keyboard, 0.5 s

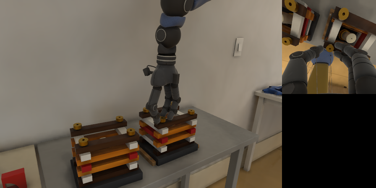R 79 276 623, -1 100 0, 67 1 74, 33, tips 0 -28 177, 15 27 178, -15 27 178. Base. Camera 456, 1 31 95, 100 -2 0

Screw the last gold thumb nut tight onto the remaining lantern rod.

> d3 s1 q52 x11 thumb 0 5 0 index 0 -6 0 middle 0 -5 0
